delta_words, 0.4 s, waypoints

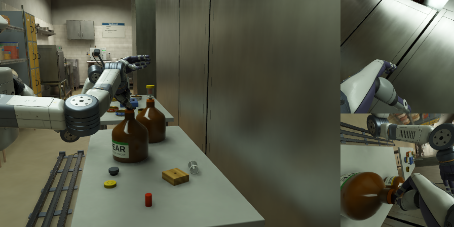R -181 245 1248, 48 82 31, -54 0 84, 0, tips 8 41 124, 17 47 124, 6 43 67, -10 41 60, -21 40 54. L -129 55 1362, 93 0 -36, -33 36 -87, 96, tips 15 12 123, 21 -106 124, 4 -106 125, -13 -107 122, -28 -104 102. Camera 479, 0 21 98, 100 0 0

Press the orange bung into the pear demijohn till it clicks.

R right 3 down 2 away 1 tipnear 1 tipleft 1 open 1t508510498i501494497m500500500r500500500l500500500 L right 4 down 3 away 2 tipaway 0
